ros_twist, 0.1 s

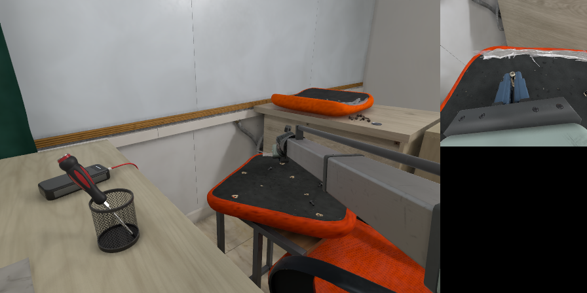R 787 934 696, 60 53 -59, 69 -72 5, 11. Camera -79 277 1133, 58 74 -34, 78 -62 -2

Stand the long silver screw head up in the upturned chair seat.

twist: {linear: {x: 0.000, y: 0.000, z: -0.012}, angular: {x: 0.00, y: 0.00, z: 0.09}}
gripper: {position: 0.000}
